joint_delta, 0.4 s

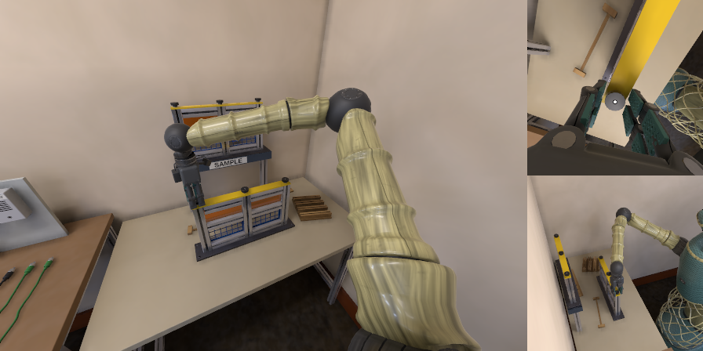R joints 125 36 64 106 116 79 -30, 698 -97 282, 0 0 -100, -100 -2 0, 40. Torso joints 555. Base. Head -31 30. Camera 128 -47 679, 74 -44 -50, -51 -86 0

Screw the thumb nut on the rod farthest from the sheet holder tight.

R456515557500469540023500 B500500500
